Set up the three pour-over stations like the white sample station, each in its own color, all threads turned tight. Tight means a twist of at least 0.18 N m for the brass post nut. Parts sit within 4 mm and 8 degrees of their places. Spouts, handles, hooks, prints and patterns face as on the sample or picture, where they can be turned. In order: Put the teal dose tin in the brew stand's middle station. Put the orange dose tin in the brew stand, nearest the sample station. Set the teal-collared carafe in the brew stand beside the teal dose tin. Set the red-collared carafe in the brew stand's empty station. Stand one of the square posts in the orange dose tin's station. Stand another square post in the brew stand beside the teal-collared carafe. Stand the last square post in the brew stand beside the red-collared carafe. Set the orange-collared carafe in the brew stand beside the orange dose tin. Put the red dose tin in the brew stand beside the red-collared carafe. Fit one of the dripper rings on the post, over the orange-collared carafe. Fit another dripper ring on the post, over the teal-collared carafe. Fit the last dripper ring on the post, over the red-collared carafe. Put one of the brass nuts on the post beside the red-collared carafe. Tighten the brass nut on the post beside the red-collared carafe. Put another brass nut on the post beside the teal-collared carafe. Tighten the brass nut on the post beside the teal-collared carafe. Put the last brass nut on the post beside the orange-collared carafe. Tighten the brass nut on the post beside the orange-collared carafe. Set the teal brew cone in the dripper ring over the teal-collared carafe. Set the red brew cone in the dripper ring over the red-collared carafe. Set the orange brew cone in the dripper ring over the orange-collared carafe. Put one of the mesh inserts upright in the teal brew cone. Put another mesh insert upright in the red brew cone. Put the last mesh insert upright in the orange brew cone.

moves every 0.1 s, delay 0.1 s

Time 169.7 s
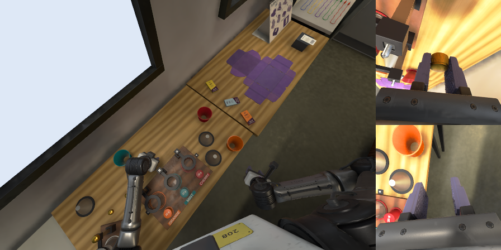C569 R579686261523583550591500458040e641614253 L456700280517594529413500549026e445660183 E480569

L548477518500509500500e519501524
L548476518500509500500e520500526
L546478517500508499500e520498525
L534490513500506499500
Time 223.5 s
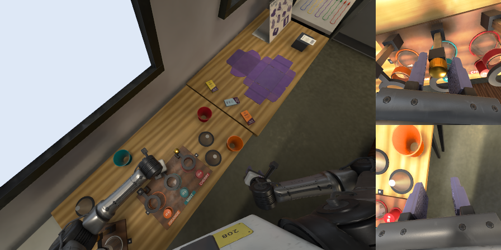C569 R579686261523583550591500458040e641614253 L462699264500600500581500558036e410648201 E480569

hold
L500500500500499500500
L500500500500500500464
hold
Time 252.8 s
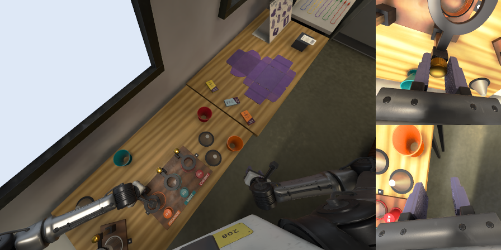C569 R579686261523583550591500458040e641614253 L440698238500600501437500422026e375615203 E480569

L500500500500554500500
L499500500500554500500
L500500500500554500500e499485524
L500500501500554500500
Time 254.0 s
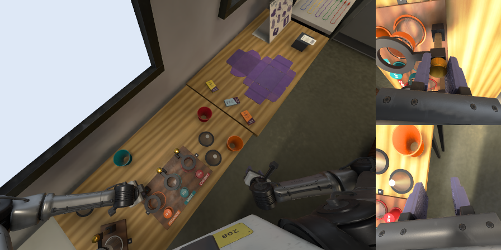C569 R579686261523583550591500458040e641614253 L439698238501600500447500585026e376601226 E480569

hold
hold
hold
hold
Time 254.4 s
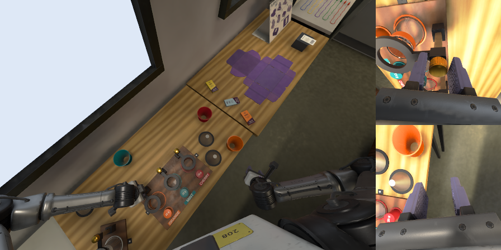C569 R579686261523583550591500458040e641614253 L439698238501600500447500585036e376601226 E480569

hold
L500501500500488500500
L500501500500466500500
L500500499500451500500
L500500499500447500500
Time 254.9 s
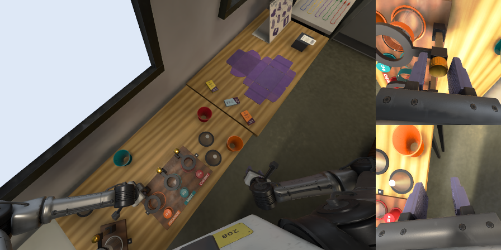C569 R579686261523583550591500458040e641614253 L439699238500600500423500564036e375604223 E480569

L500500500500446500500
L500500500500446500500
L500500500500446500500
L500500500500446500500
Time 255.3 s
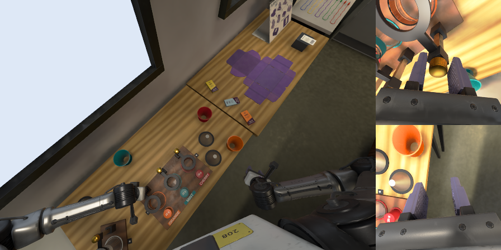C569 R579686261523583550591500458040e641614253 L439698238500600500401500489036e374610212 E480569

L500500500500446500500
L501500500501446500500
L501500501501446500500
L500500501500446500500
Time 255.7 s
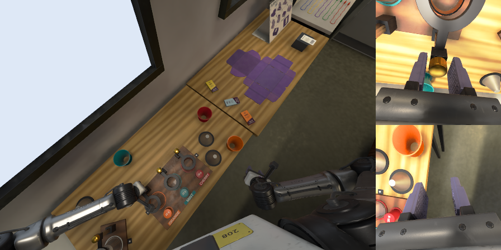C569 R579686261523583550591500458040e641614253 L440698238500600501448501415036e376617201 E480569

L500500501500446500500
L500500500500446500500e505510487
L501500500500446500500
L500500500500446500500
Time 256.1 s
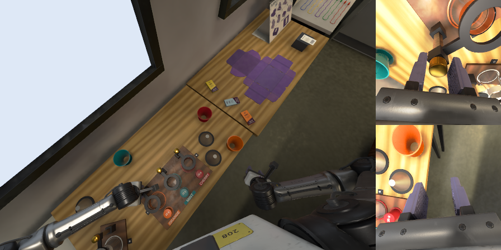C569 R579686261523583550591500458040e641614253 L440698238499600500526500403036e378621195 E480569

L500500500500446500500
L500501500500446500500
L500500501500446500500
L500500500500446500500
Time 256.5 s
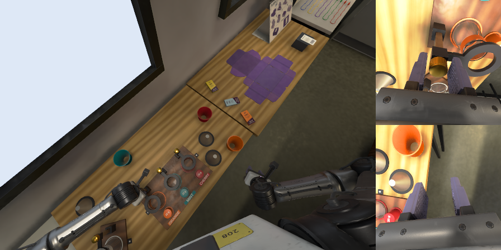C569 R579686261523583550591500458040e641614253 L440698238499600499583500444036e380625189 E480569

L499500500500446500500e508509486
L499500500500446500500
L499500500500446500500
L500501500500446500500
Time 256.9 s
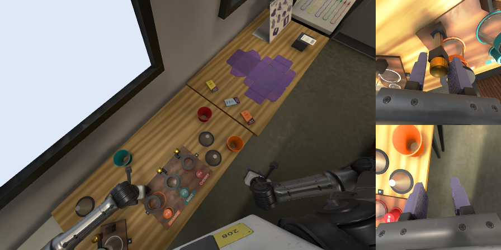C569 R579686262523583550591500458040e641614253 L439698238500600499598500521036e384629183 E480569

L500500500500446500500
L500500500500446500500e515511484
L500500499500446500500
L500500499500446501500
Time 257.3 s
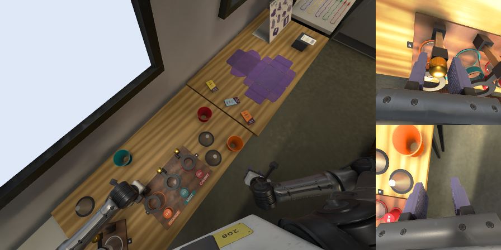C569 R579686261523583550591500458040e641614253 L439698238501600499544500590036e392635173 E480569

L500500499500458501500
L500500500500479500500
hold
hold
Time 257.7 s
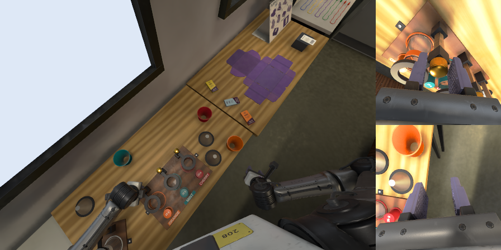C569 R579686261523583550591500458040e641614253 L439698238501600499506501600036e397639169 E480569

L501500500500501500464
hold
L500500500
hold
hold
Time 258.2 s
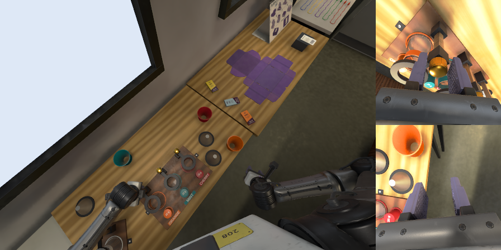C569 R579686261523583550591500458040e641614253 L439698238501600499507501600036e397639169 E480569

hold
hold
hold
L500500500500512500500
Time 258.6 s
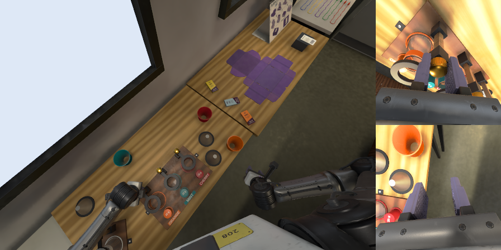C569 R579686261523583550591500458040e641614253 L439698238501600499507500600026e397639169 E480569

L500500500500533500500e484490513
L500500501500549500500
L500500501500554500500
L501500500500554500500
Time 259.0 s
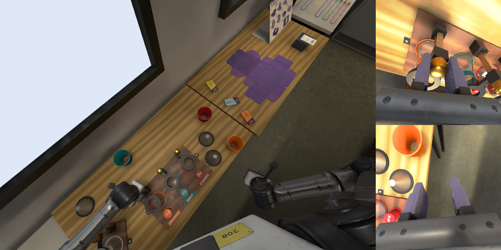C569 R579686261523583550591500458040e641614253 L439698238500600499564501577026e390634176 E480569

L501500500500554500500
L501500500500554500500
L501500500500554499500e486487518
L500500500500554499500
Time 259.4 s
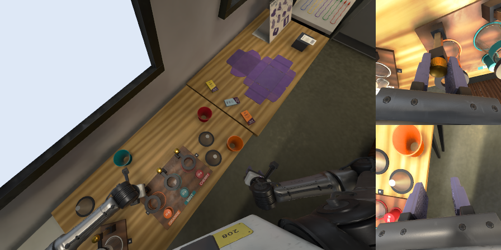C569 R579686261523583550591500458040e641614253 L439698238499600499600501507026e384629183 E480569

L500500500500554499500
L501500500500554500500
L501500499500554500500
L501501499500554500500
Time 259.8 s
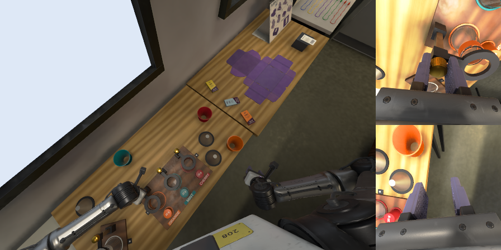C569 R579686261523583550591500458040e641614253 L439698238499600500574501433026e380624190 E480569

L501501499500554500500e492488517
L500501500500554500500
L500501500499554500500
L500501499499554500500
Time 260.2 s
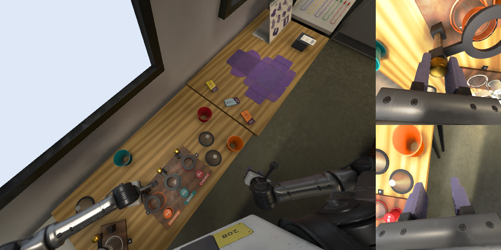C569 R579686261523583550591500458040e641614253 L440699238499600500503500400026e377620197 E480569

L500501499500555500500
L500501499500555500500
L500501499500554500500
L500501500499554500500
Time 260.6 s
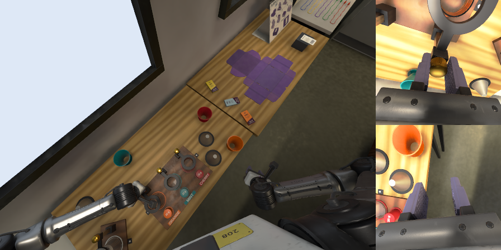C569 R579686262523583550591500458040e641614253 L439699238500600501429501429026e375615203 E480569

L500501500499554500500e497487522
L500501500500554500500
L500501499500554500500
L500501500500554500500
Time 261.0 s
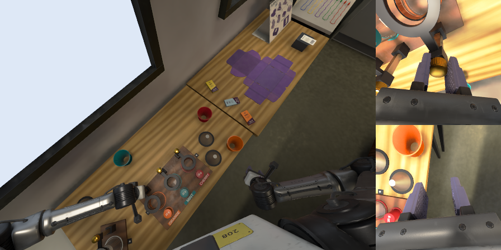C569 R579686261523583550591500458040e641614253 L439699238500600501400500502026e374610212 E480569

L500501500500555500500
L500501500500555500500
L501501500500554500500
L500501500500542500500
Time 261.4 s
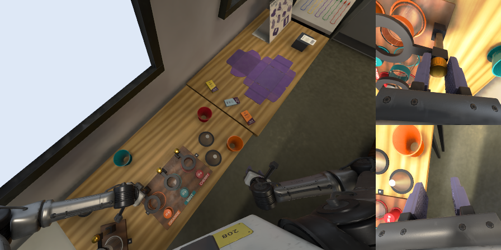C569 R579686261523583550591500458040e641614253 L439699238501600501426500567026e375605220 E480569

L500501500500520500500
L501501500500505500500
hold
hold
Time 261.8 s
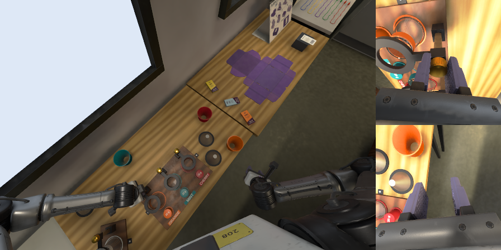C569 R579686262523583550591500458040e641614253 L439699238501600500448500585026e376602226 E480569

L500501500500499500510
hold
hold
hold
L501500500
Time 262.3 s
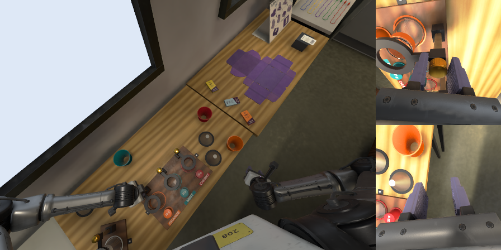C569 R579686261523583550591500458040e641614253 L439699238501600500447500585036e376602226 E480569

hold
L501500500500488500500
L501500500500467500500
L500500500500451500500
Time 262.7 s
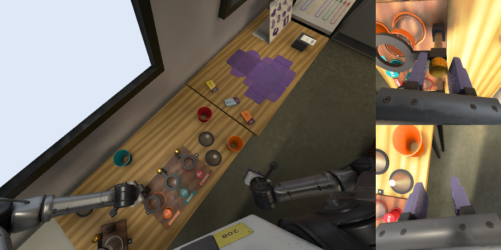C569 R579686262523583550591500458040e641614253 L439699238501600501430500571036e375604222 E480569

L500500500500446500500
L500500500500446500500
L500500500500446500500
L501500499500446500500
